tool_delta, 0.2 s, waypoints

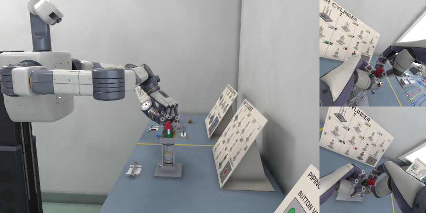R 32 307 1147, 0 100 0, 92 0 -39, 16, tips 14 31 124, 25 61 125, 5 64 125, -10 43 56, -22 42 51. L 34 338 1155, -10 30 -95, -99 0 11, 2, tips 17 -35 124, 17 -58 125, 7 -45 62, -10 -43 56, -22 -42 51. Base. Camera 517, 0 20 98, 100 1 0

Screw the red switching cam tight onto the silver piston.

R496501500500500499487t501500500i500500501m500499500r500500500l500500500 L501500500501499500498t504474488i505527487m500500500r500500500l501501501 B500500500
